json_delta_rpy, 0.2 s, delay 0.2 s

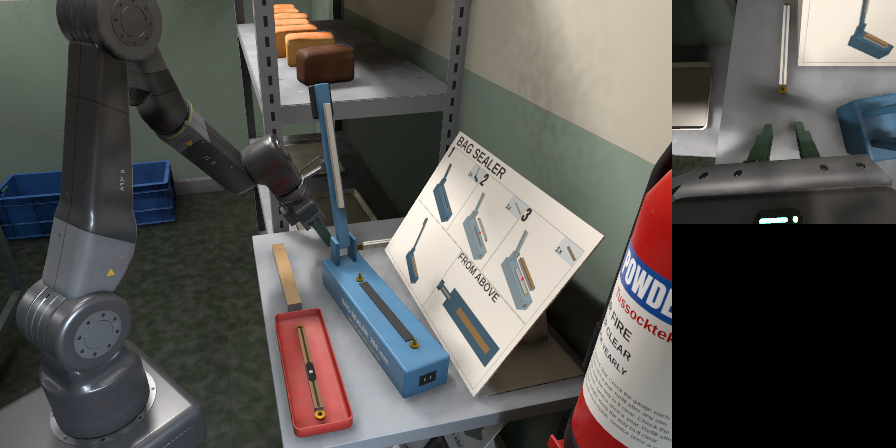R 562 -44 50, 43 -24 -87, -48 -88 1, 32. Camera -104 -678 609, 64 58 -50, 67 -75 -1

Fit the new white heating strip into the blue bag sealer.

{"arm": {"position": {"x": 29.3, "y": -18.7, "z": -3.2}, "rotation": {"roll": -0.3, "pitch": -0.7, "yaw": -2.1}}}
